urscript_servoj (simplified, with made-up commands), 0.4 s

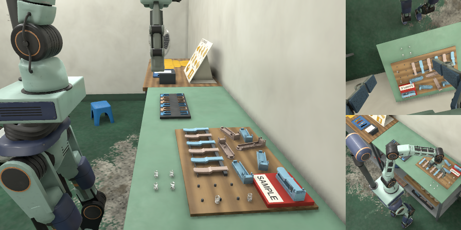R joints 7 11 -31 102 6 68 -39, 390 -239 334, 0 0 -100, 0 100 0, 138. Torso joints 439. Base. Camera 394 -793 435, 5 93 -38, 100 -5 0
servoj([0.1152, 0.1954, -0.5375, 1.7807, 0.1073, 1.1943, -0.6841])
rq_move(0)
set_torso([0.439])
set_base([0.000, 0.000, 0.0000])

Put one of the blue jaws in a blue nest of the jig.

servoj([0.1021, 0.2813, -0.5317, 1.7278, 0.1324, 1.1715, -0.5781])
